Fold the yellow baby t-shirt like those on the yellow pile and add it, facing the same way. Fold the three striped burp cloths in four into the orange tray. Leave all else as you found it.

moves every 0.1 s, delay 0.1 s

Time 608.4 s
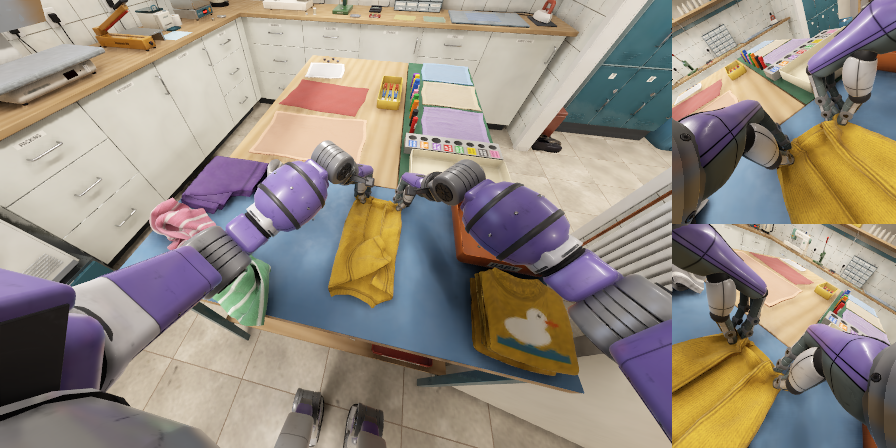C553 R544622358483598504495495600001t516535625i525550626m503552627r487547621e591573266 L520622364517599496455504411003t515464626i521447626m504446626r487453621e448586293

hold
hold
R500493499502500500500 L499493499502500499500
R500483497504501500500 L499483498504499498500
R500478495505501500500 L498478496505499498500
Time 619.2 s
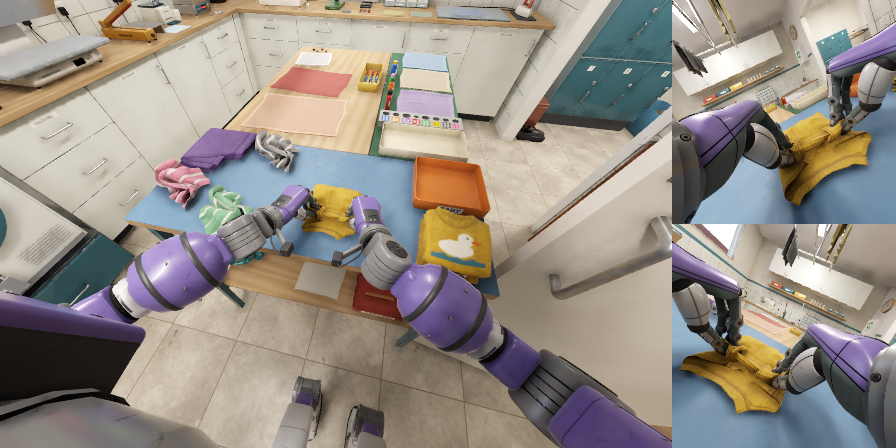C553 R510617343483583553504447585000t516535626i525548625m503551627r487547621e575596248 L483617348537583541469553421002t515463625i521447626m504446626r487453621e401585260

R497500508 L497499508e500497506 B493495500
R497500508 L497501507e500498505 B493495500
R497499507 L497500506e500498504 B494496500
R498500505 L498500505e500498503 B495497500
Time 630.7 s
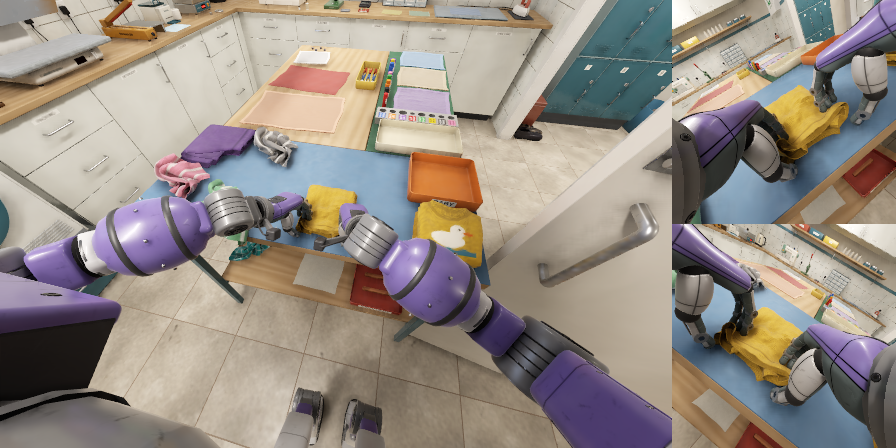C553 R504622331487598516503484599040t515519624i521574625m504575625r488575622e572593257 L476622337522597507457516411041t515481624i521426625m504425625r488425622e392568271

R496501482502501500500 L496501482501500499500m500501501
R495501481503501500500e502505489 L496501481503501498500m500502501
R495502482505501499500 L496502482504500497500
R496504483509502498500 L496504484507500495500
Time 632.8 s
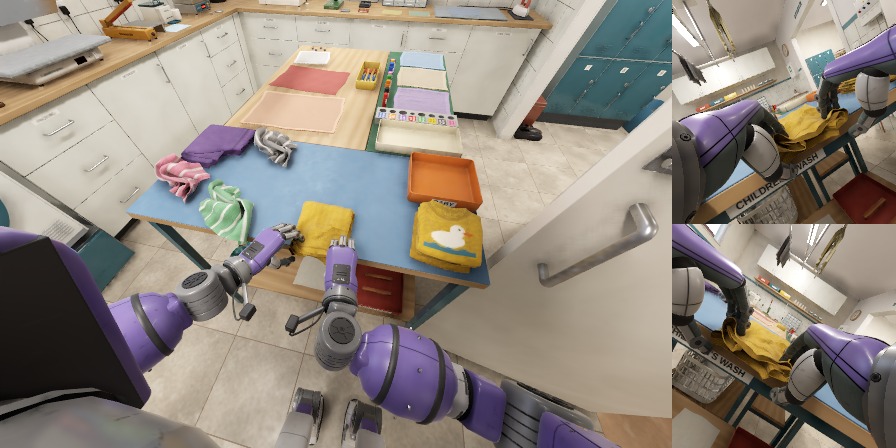C553 R500626315505578563510437577040t515519624i521574625m504574625r488575622e565603237 L473625321547576545466563430040t515480624i521426625m504426625r488425622e400586224

R498504498513504496500 L499506497512501494500
R499504499511504496500 L499505498510500494500
R499502500507503498500 L500503500506500496500
R499501500 L500501501
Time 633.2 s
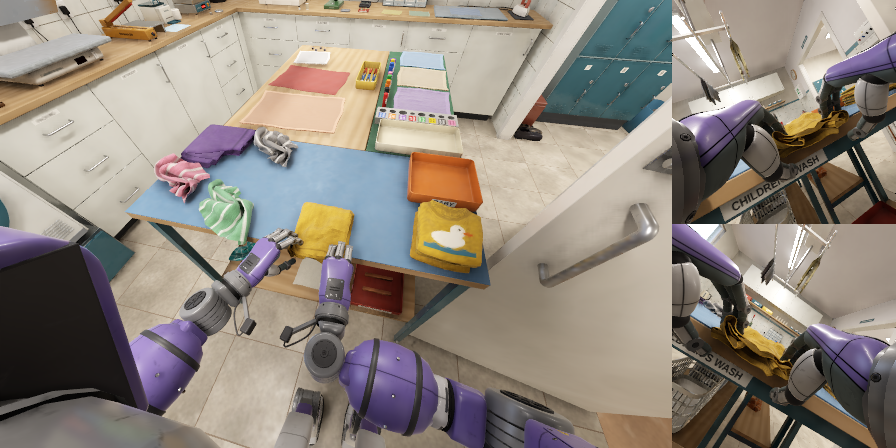C553 R499627314513565575511424564040t515519624i521574625m504574625r488575622e561604237 L473627320554563556472576442040t515480624i521426625m504425625r488425622e416595214

hold
hold
hold
hold
hold
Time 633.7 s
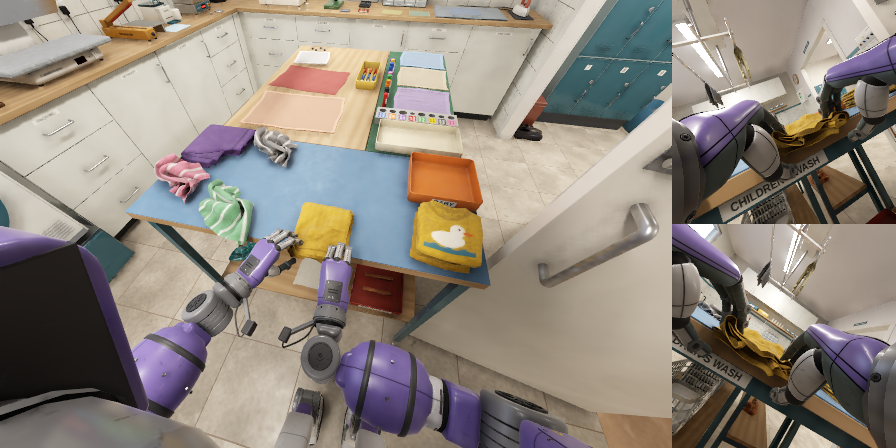C553 R499627314513564576511423563040t515519624i521574625m504574625r488575622e561604237 L473627320554562556472577442040t515480624i521426625m504425625r488425622e416595214

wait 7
Rr500499500 L500500500
R500499501t500505500i500495500m500495500r500494500 L500499500t500496500i500505500m500505500r500505500
L501499501
R500498502t500505500i500495500m500495500r500494500 L501498502t500496500i500505500m500505500r500505500
R500498502t500504500i500495500m500494500r500494500 L501498502t500497500i500505500m500505500r500505500
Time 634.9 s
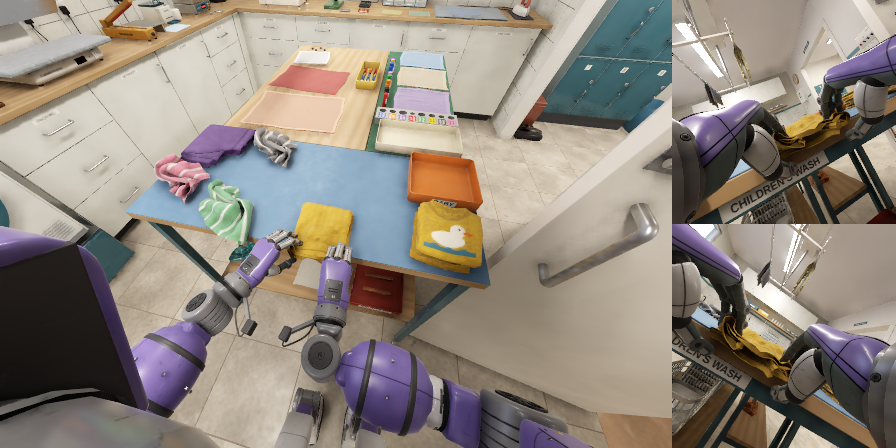C553 R499626315513564576511423563031t515524624i521570625m504570626r488569622e561604237 L473626321554562556472577442033t515477624i521430625m504429625r488430622e415595215

R500498502t500504500i500495500m500494500r500494500 L501498501t500497500i500505500m500505500r500505500
R501498501t500504500i500495500m500494500r500494500 L501498501t500497500i500505500m500505500r500505500
R501498501t500504500i500494500m500494499r500494500 L501498501t500496500i500505500m500506500r500505500
R500498501t500504500i500494500m500493499r500494500 L501498501i500505500m500506500r500505500
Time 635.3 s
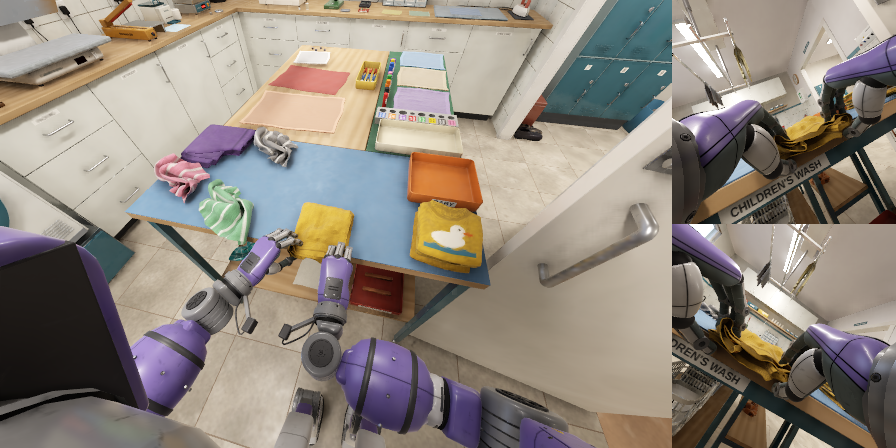C553 R499625315513564576511423563023t515528624i521566626m504565626r488563622e561604237 L473625321554562556472577442025t515474624i521435626m504433626r488435622e415595215

R500498502t500504500i500494500r500494500 L501498501t500496500i500506500m500506499r500505500
R500498502t500505500i500493500m500494500r500494500 L501498501t500496500i500506500m500507499r500505500
R500498501t500505500i500493500m500494500r500494499 L500498502t500496500i500506499m500506499r500505500
R500498501t500505500i500493500m500494500r500494499 Lt500496500i500507499m500506499r500505500
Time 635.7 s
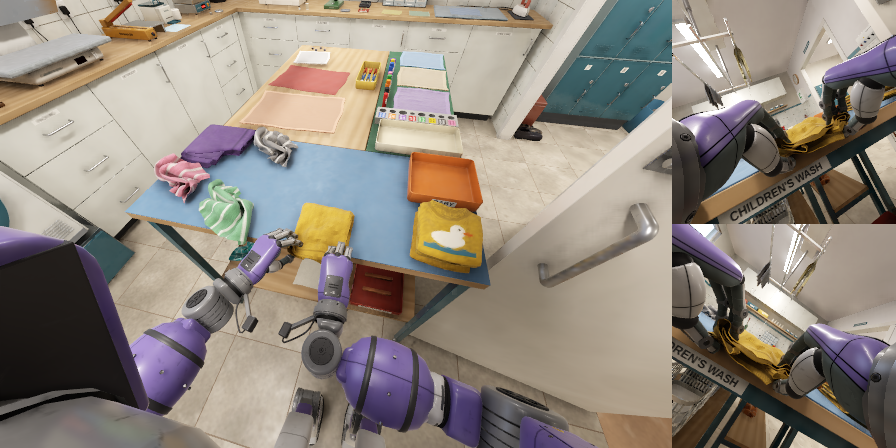C553 R499624316513564576511423563010t515533625i521559626m504558626r488554622e561604238 L474624322554562556472577442014t515469624i521442626m504440626r488442622e414594216

Rt500505500i500491499m500493499r500494500 L500499501t500496500m500506499r500505500
Rt500506500i500490498m500493499 Lt500495500i500505500m500506500r500505500
Rt500507499i500490497m500492498r500496500 Lt500495500i500505500m500506500r500505500
Rt500503499i499495499m500492499 L500501500t500494500i500506499m500507499r500505500
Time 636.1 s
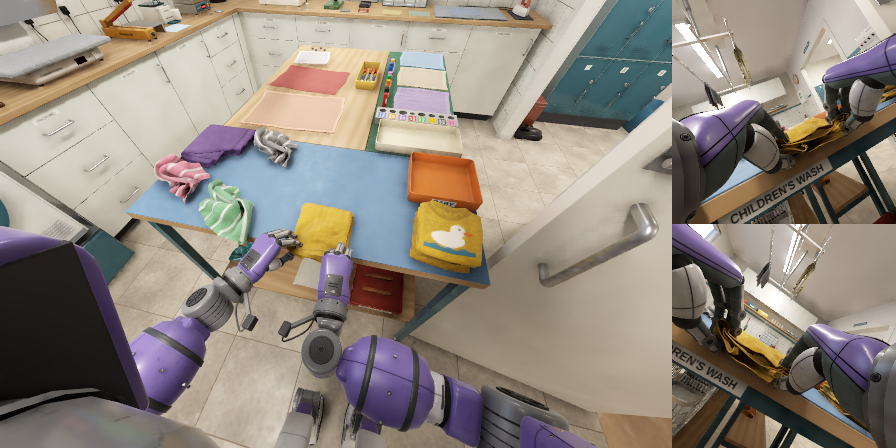C553 R499623316513564576511423563005t516534626i522554627m503554627r488548622e561604238 L474623322554562556472577442008t515467625i522445626m504443627r487448622e414594216

Rt500509498i499492498m501496498 Lt500493499i499508498m500502498r500505500
Rt501518494i498487495m501494496 Lt500493498i499505498m501505497
Rt502526491i498483494m501492495 Lt501485495i498510496m501508496
Rt502528489i498482493m501490495 Lt502477491i498514494m501511496
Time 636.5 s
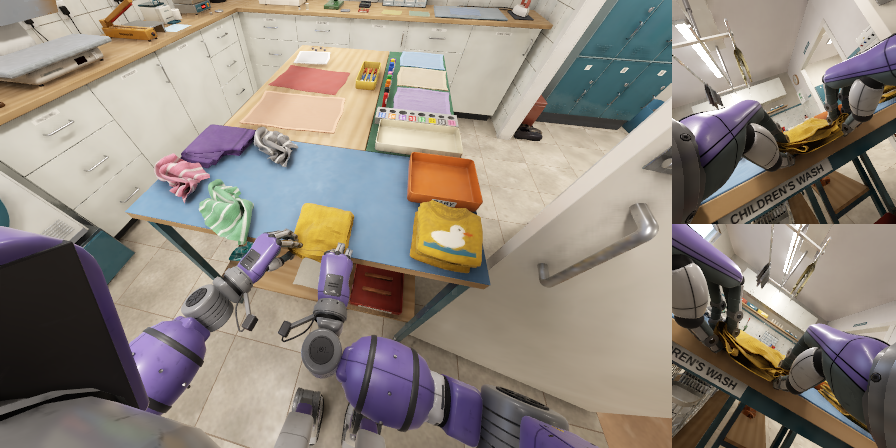C553 R499623316513564576511423563004t515535626i521553626m504554627r488547622e561604238 L474623322554562557472577442007t515466625i521446626m504443626r487451622e414594216

Lt502475491i498516494m501511496
hold
hold
Lt503477491i502518493m500511495
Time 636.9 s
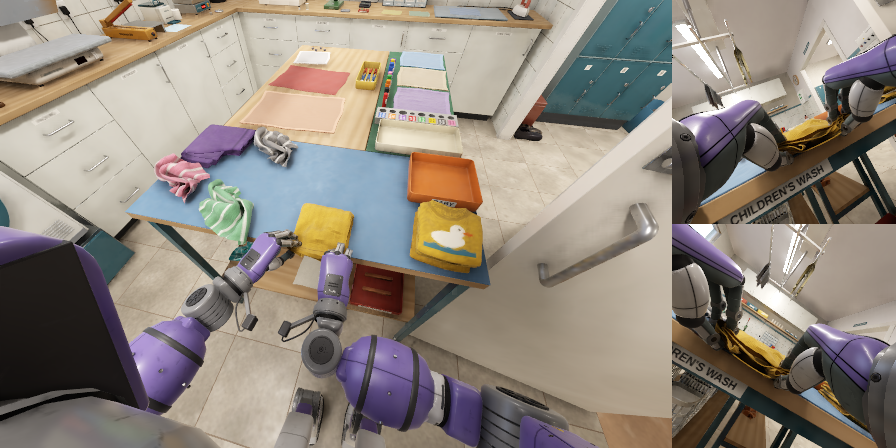C553 R499623316513564576511423563003t515536625i520554627m504554627r488547622e561604238 L474623322554562557472577443004t514463625i518446627m505444627r487452622e414594216

hold
hold
Li494515494
Lt501475490m500512495
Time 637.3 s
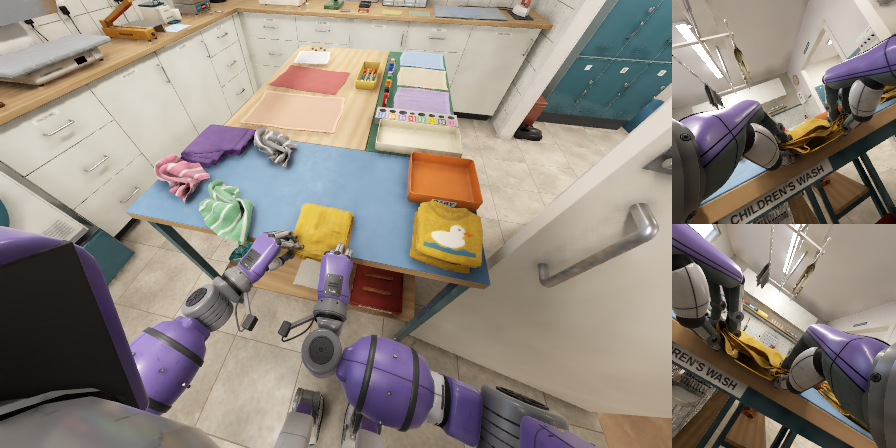C553 R499623316513564576511423563003t515536625i520554626m504554627r488547622e561604238 L474623322554562557472577443003t516464625i527449626m504444627r487452622e414594216

hold
Li495515494m501512495
R501501501499500500500 L499501501
R501495501496500500500 L499495501496500502500
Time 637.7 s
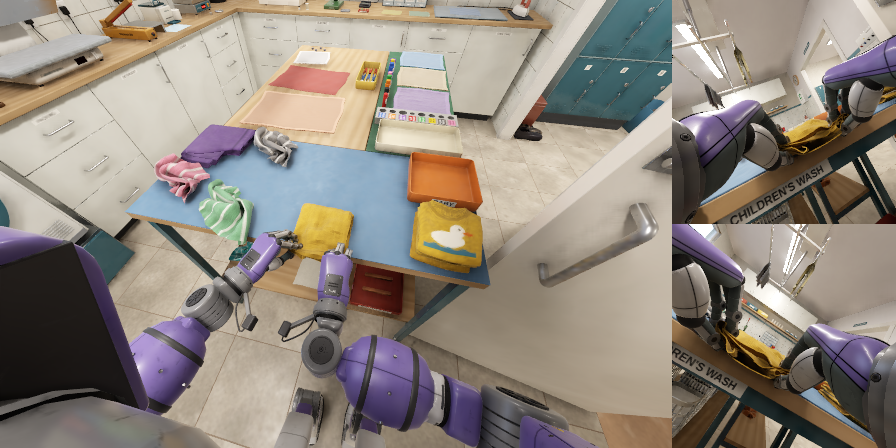C553 R499623316513564576511423563003t515536625i520554626m504554627r488547622e561604238 L474623322554562557472577443003t514464625i522448626m503444627r487452622e414594216

R500488501493500501500 L500489501493500503500i499516493
R500483501493500501500 L500483501493500503500
R500479501493500501500 L501479501493500503500
R501477502493501502500e499498508 L501477502493500503500
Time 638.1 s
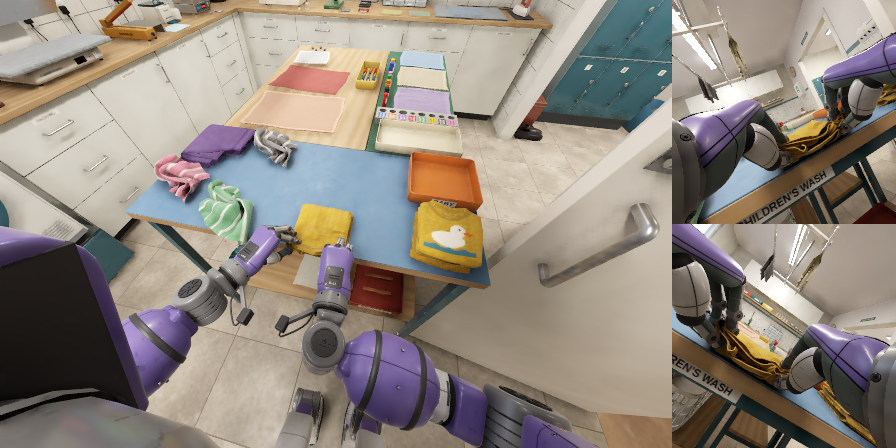C553 R499618316512570570512429569002t515536625i520553626m504553626r488547622e562604238 L474618322552569551469571436002t514464625i522448626m504445627r487453622e403588221

R501476503492501502500 L501475503493500503500
R500476504492500501500 L501475504493501502500
R500474504493500501500 L502474504494501502500e474461540
R501472505493501501500 L502473505494500503500e478459541
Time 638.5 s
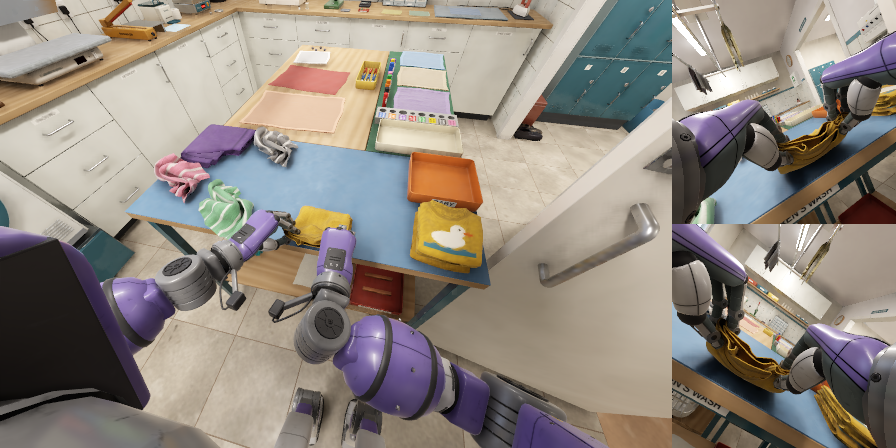C553 R499608317511578561514438577002t515536625i520553626m504553626r488547622e560603241 L474608323549576543466562429002t514464625i522448626m504445627r487453622e388574236

R502472506493501501500 L502472506493500503500
R502472507493501502500 L502473506493501503500
R502471507493501502500 L502472506493501503500
R502472507493501501500e486493521 L502472507493500503500
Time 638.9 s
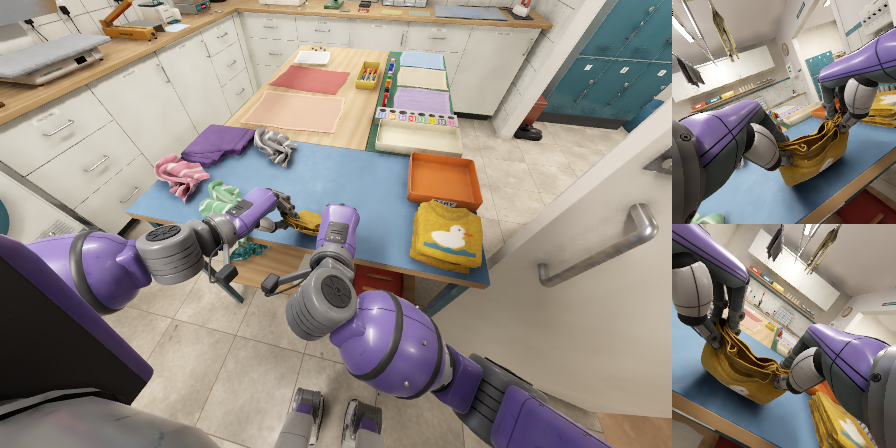C553 R500597320510585553516447583002t515536625i520553626m504553626r488547622e556602247 L475597325546582535463553424002t514464625i522448626m504445627r487453622e380557252

R501474507493500501500e486491523 L501473508493500503500
R501473508493500501500 L502473508493500503500
R502474508492501501500 L502474508493500503500
R502475508492501502500e488484527 L502475507493501503500
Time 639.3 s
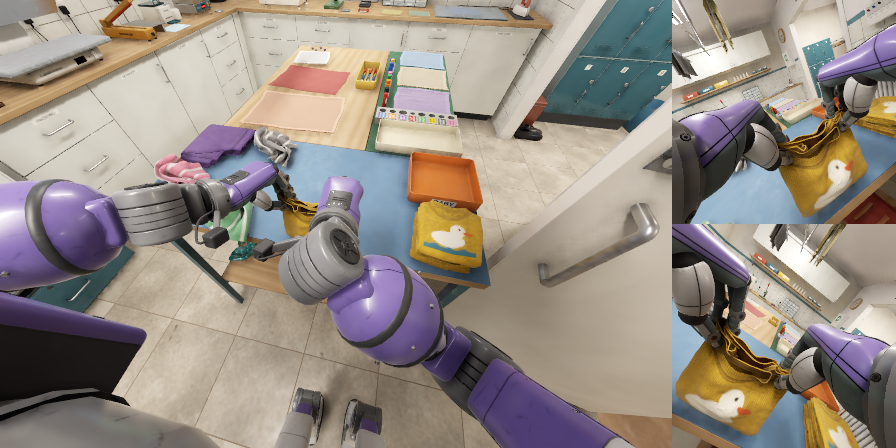C553 R501584323508590542518457589002t515536625i520553626m504553626r488547622e547597258 L475584328541587526461542418002t514464625i522448626m504445627r487453622e379544263

R502477508493500502500m500492496e496480530 L502477507493501503500
R502478508493500501500e496479528 L502479508493500503500
R501481507493501501500e485486517 L502481507493500502500
R501483507493501501500e468496503 L502483506493500502500
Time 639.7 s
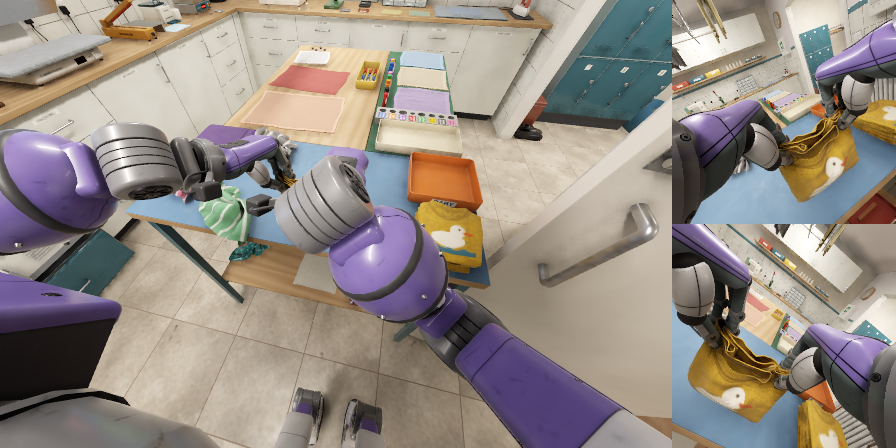C553 R501576325507594533519466592002t515535625i520553626m504553626r488547622e545591267 L476576331538591518459534415002t514464625i522448626m504445627r487453622e380544266

R501486505493500501500e460501494 L502486504493500502500
R501493503496500501500e474501494 L501492502
R501497501e491500497 L500497501499500501500
hold
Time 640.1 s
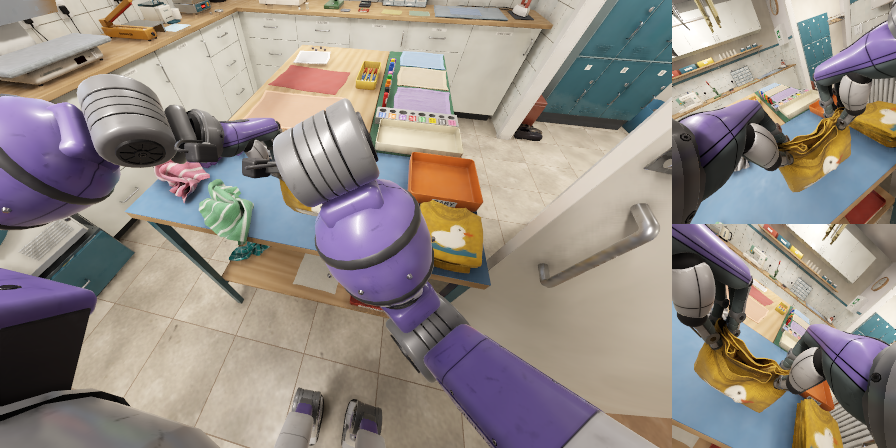C553 R502571327505597525520474595002t515535625i520553626m503552626r488547622e533590267 L476571332536593511458526413002t514464625i522448626m504445627r487453622e383546271

hold
hold
hold
hold
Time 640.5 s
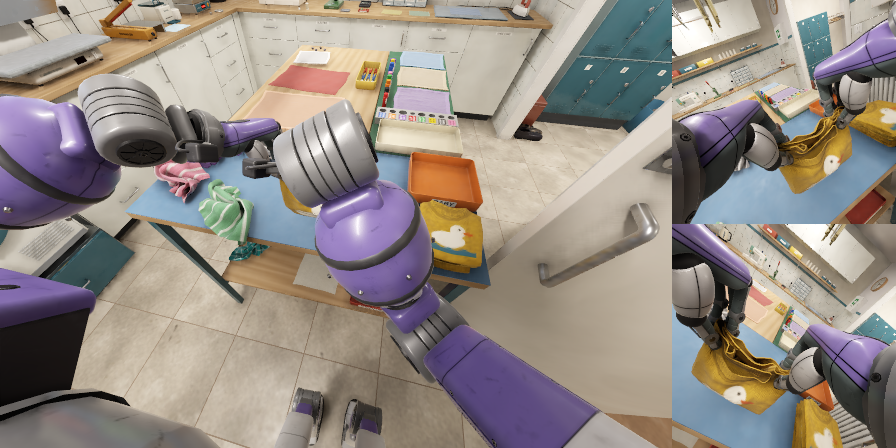C553 R502571327505596526520474594002t515535625i520553626m503552626r488547622e533590266 L476571332535593511458526413002t514464625i522448626m504445627r487453622e383546271

hold
hold
hold
hold
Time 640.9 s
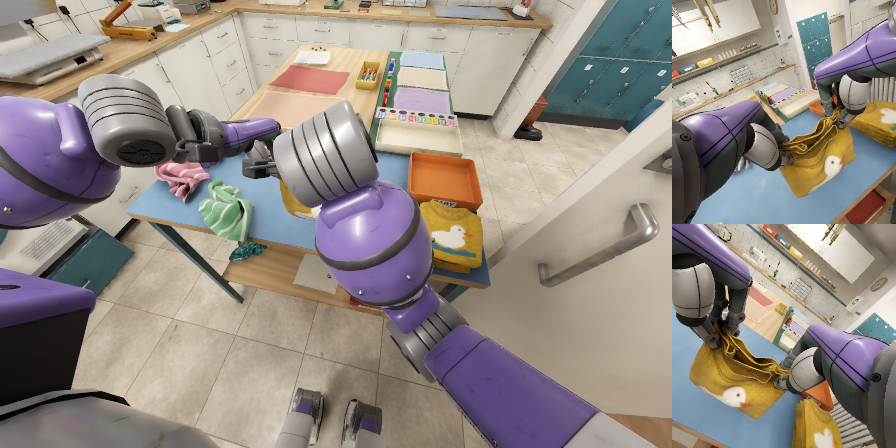C553 R502571327505596526520474594002t515535625i520553626m503552626r488547622e533590266 L476571332535593511458526413002t514464625i522448626m504445627r487453622e383546271

hold
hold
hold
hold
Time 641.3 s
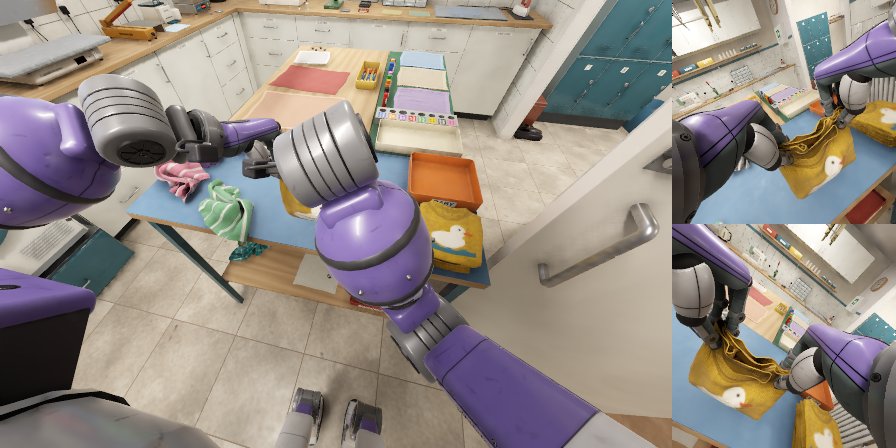C553 R502571327505596526520474594002t515535625i520553626m503552626r488547622e533590266 L476571332535593511458526413002t514464625i522448626m504445627r487453622e383546271

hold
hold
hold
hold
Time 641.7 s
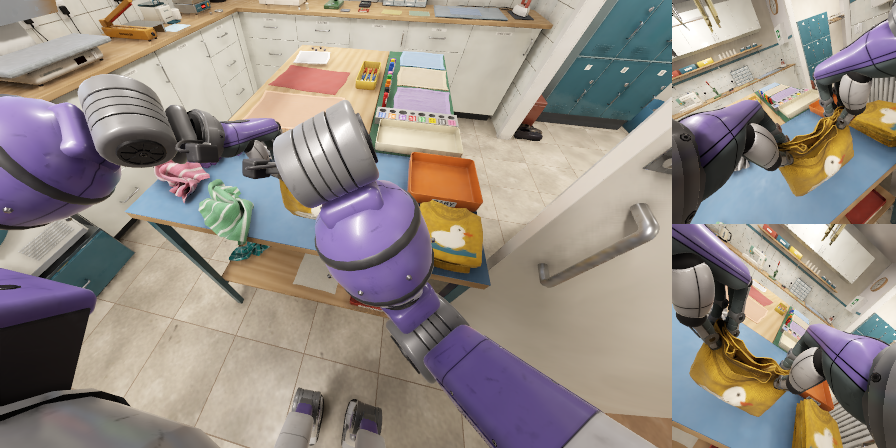C553 R502571327505596526520474594002t515535625i520553626m503552626r488547622e533590266 L476571332535593511458526413002t514464625i522448626m504445627r487453622e383546271

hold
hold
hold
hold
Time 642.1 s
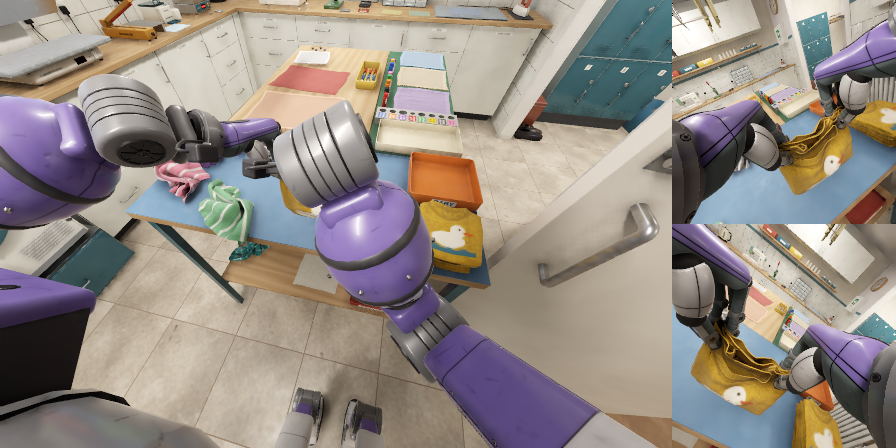C553 R502571327505596526520474594002t515535625i520553626m503552626r488547622e533590266 L476571332535593511458526413002t514464625i522448626m504445627r487453622e383546271

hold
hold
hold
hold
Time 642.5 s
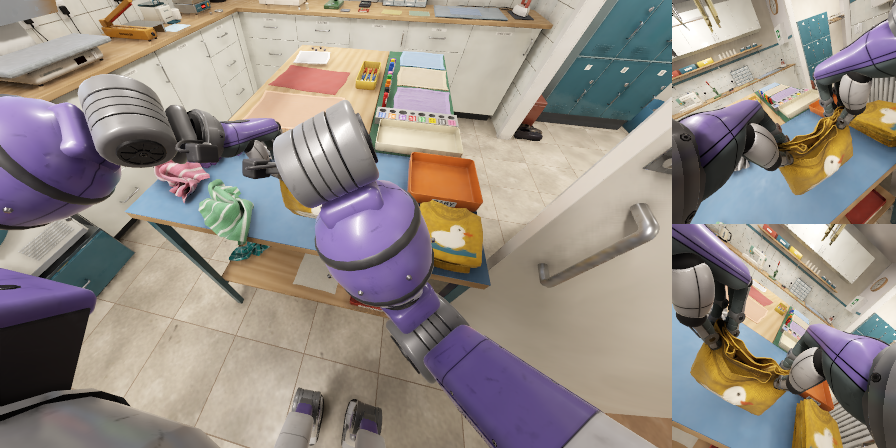C553 R502571327505596526520474594002t515535625i520553626m503552626r488547622e533590266 L476571332535593511458526413002t514464625i522448626m504445627r487453622e383546271

L500500501
R500500502 L501500502 B499500500
R501500504 L501500503 B497500500
R502500505 L502500505 B495501500
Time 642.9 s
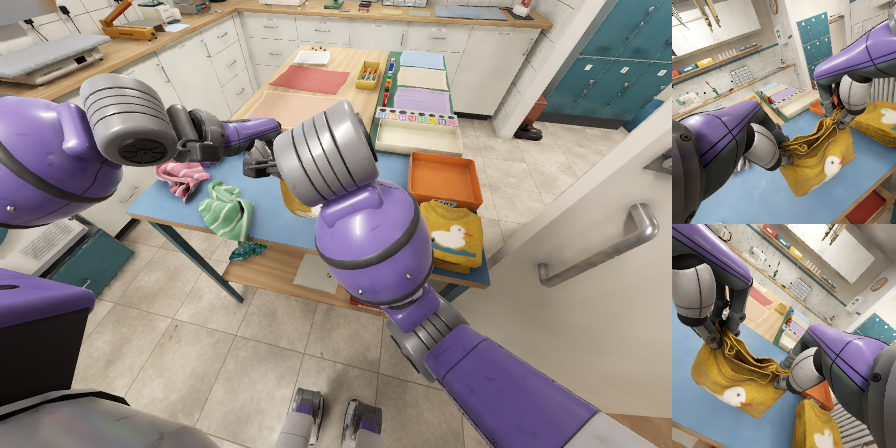C553 R502571327505596526520474594002t515535625i520553626m503552626r488547622e533590266 L476571333536593511458526413002t514464625i522448626m504445627r487453622e383546272

R503500506 L502499506 B493501500
R503500508 L502500508 B491501500
R503500510 L503500510 B489501500
R504499511 L505500511 B487502500
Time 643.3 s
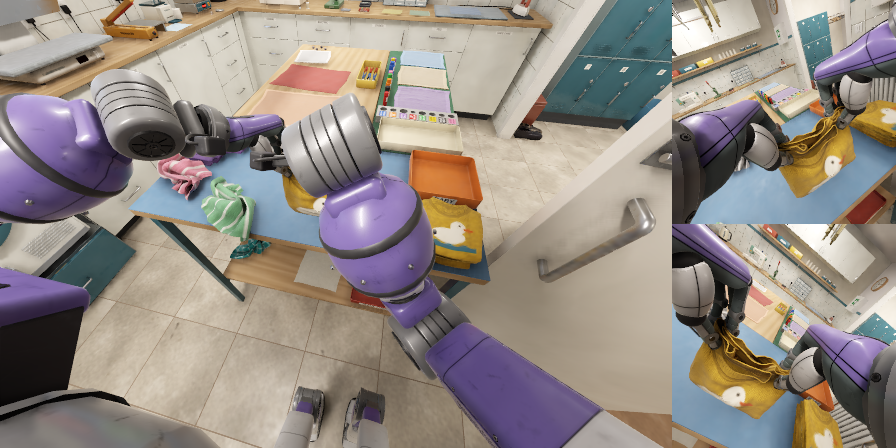C553 R503571330505597526520474595002t515535625i520553626m503552626r488547622e534590268 L477571336535593511458526413002t514464625i522448626m504445627r487453622e385549274

R505499513 L505499513 B486502500
R505500514 L504500514 B485502500
R505501515 L505500515 B485502500
R505500515 L505500515 B484502500
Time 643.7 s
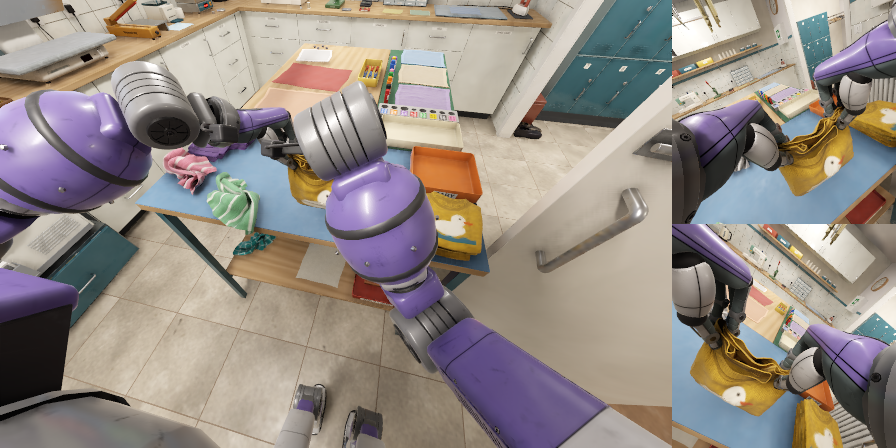C553 R505571337505597526520474595002t515535625i520553626m503552626r488547622e534588269 L480571342535593511458526413002t514464625i522448626m504445627r487453622e390554279

R505499515 L505499515 B484502500
R505499515 L505500515 B484502500
R506500515 L506500515 B484502500
R505500514 L505500514 B485502500
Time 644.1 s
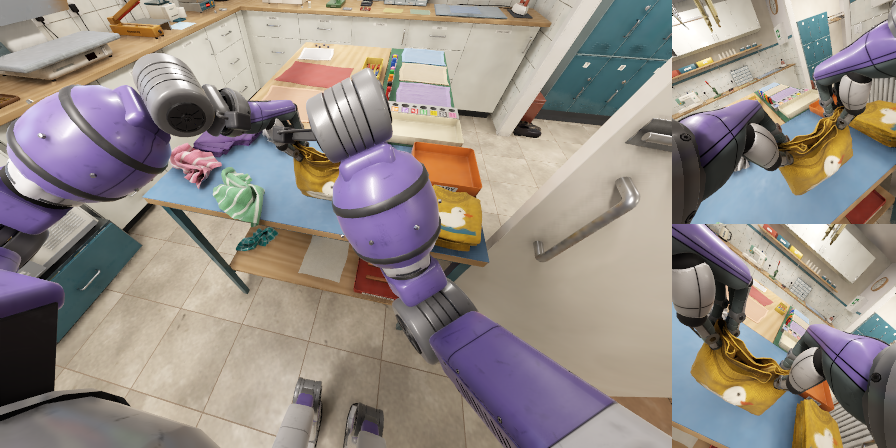C553 R507571343505597525520474595002t515535625i520553626m503552626r488547622e535587272 L482571348535593511458526413002t514464625i522448626m504445627r487453622e393556284

R505500514 L505500514 B485502500
R504500513 L504500513 B486502500
R504500512 L504500512 B488501500
R504500511 L504500511 B489501500
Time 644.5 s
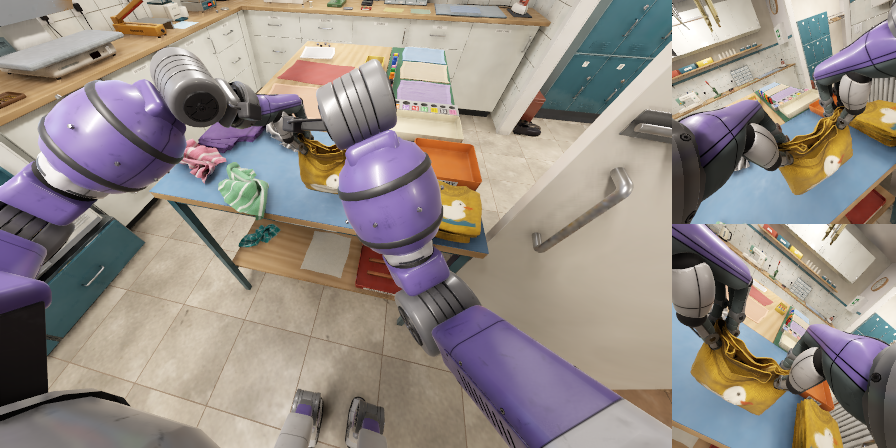C553 R509571349505597526520474594002t515535625i520553626m503552626r488547622e536584274 L484571355536593511458526413002t514464625i522448626m504445627r487453622e398558288

R504501509 L504500510 B491501500
R503500507 L503500507 B492501500
R501499506 L501500505 B494501500
R501500504 L501500503 B496501500
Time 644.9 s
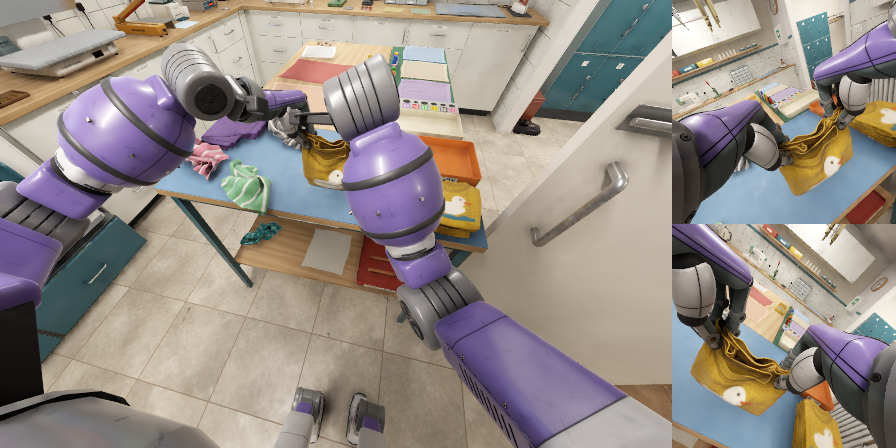C553 R510571352505597526520474595002t515535625i520553626m503552626r488547622e536584275 L485571358535593511458526413002t514464625i522448626m504445627r487453622e400559290

L501500502
hold
hold
L500500500
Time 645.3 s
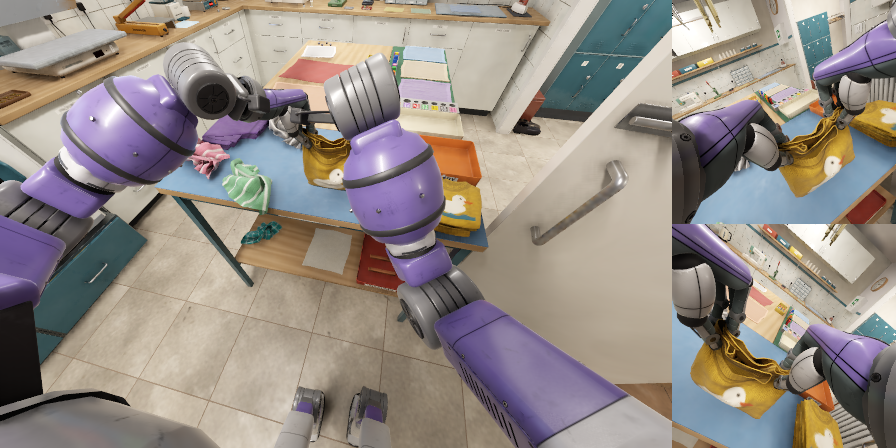C553 R510571353505596526520474594002t515535625i520553626m503552626r488547622e536583275 L485571358535593511458526413002t514464625i522448626m504445627r487453622e401559290

hold
hold
hold
hold
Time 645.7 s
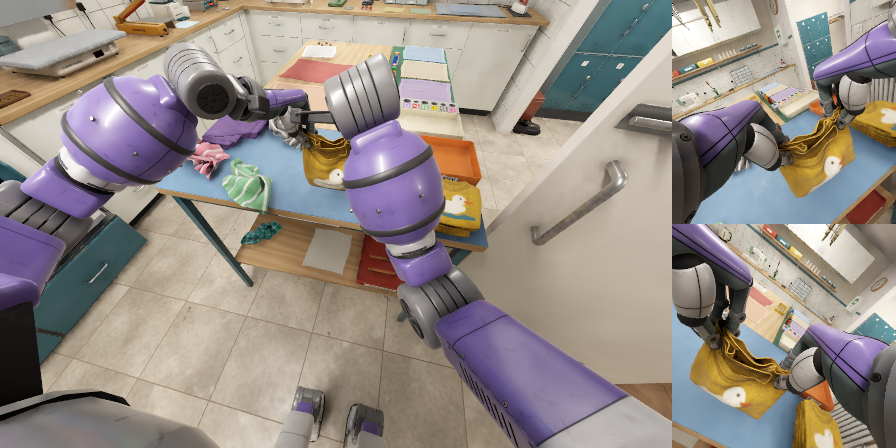C553 R510571353505596526520474594002t515535625i520553626m503552626r488547622e536583275 L485571358535593511458526413002t514464625i522448626m504445627r487453622e401559290

B500499500
B502494500
B505486500
B508478501
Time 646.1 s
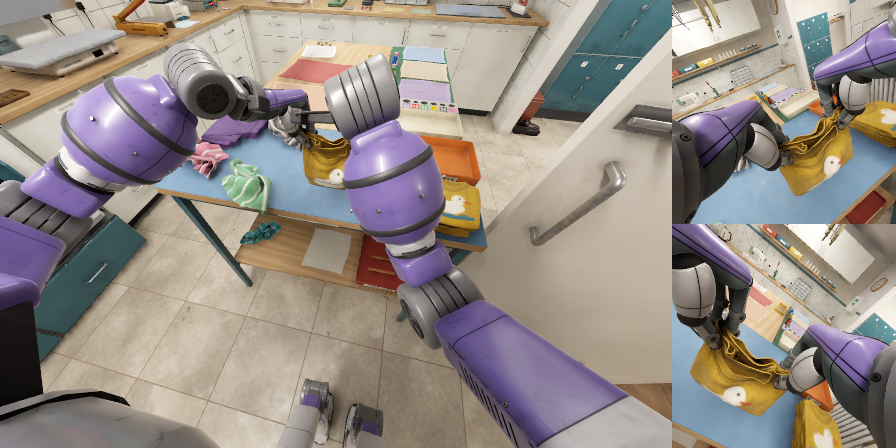C553 R511571353505596526520474594002t515535625i520553626m503552626r488547622e537583275 L485571358536593511458526413002t514464625i522448626m504445627r487453622e401559290

B510472501
B510470501
B509473501
B507478501
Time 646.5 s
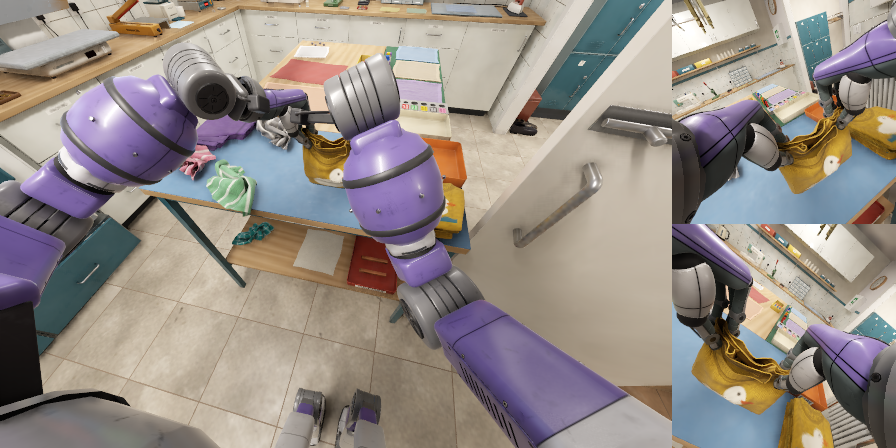C553 R510571353505596526520474594002t515535625i520553626m503552626r488547622e536583275 L485571358535593511458526413002t514464625i522448626m504445627r487453622e400559290

B504487500
hold
hold
hold
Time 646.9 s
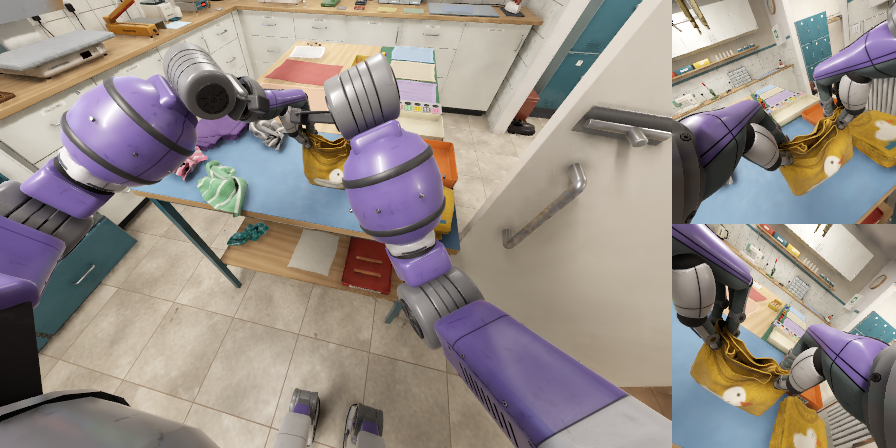C553 R510571353505596526520474594002t515535625i520553626m503552626r488547622e536583275 L485571358535593511458526413002t514464625i522448626m504445627r487453622e401559290

hold
hold
hold
hold
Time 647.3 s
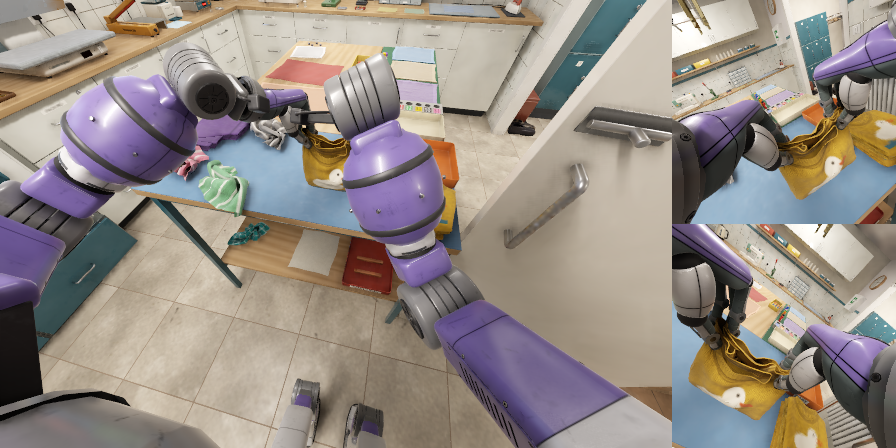C553 R510571353505596526520474594002t515535625i520553626m503552626r488547622e536583275 L485571358535593511458526413002t514464625i522448626m504445627r487453622e401559290

hold
hold
hold
hold
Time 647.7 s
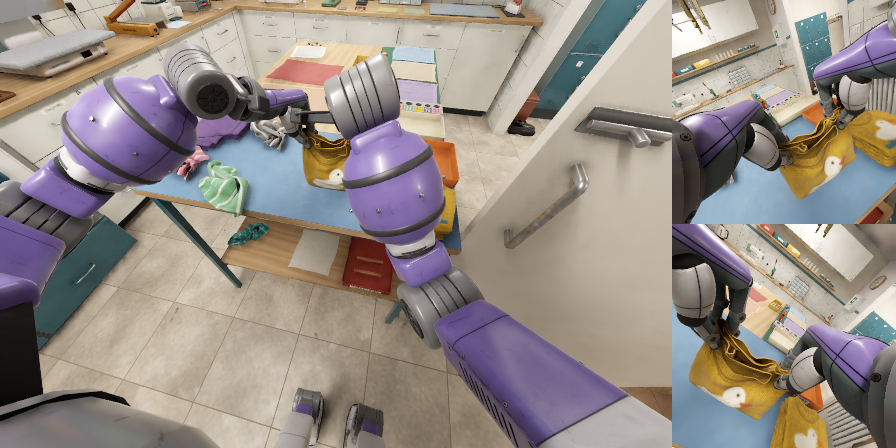C553 R510571353505596526520474594002t515535625i520553626m503552626r488547622e536583275 L485571358535593511458526413002t514464625i522448626m504445627r487453622e401559290

hold
R506498497e510500502 L506498497
R512496493501501500500e520499503 L512496493500501499500
R518495491e526499503 L517495491500502499500
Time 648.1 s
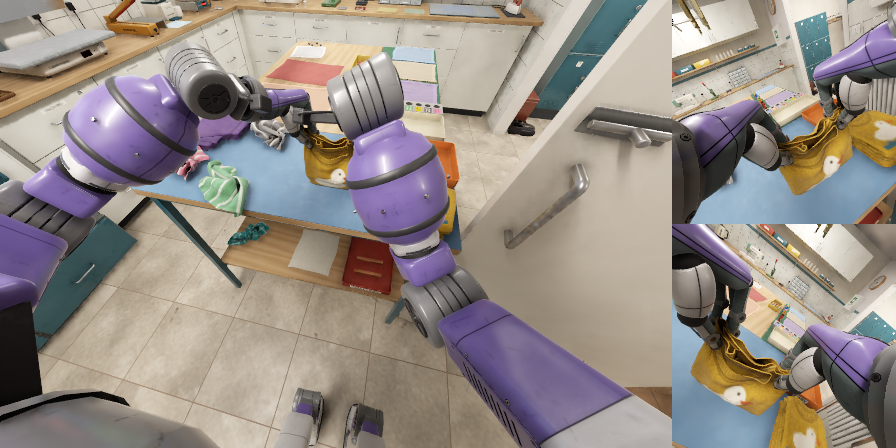C553 R513570351505596526520473594002t515535625i520553626m503552626r488547622e541583275 L488570357536593511458526413002t514464625i522448626m504445627r487453622e402560291

R520495490e528498502 L519495491500502499500
R521496489500501500500e529498501 L521496490500501499500
R523495488e531497500 L523495489500501498500
R525496488e535496500 L525496489
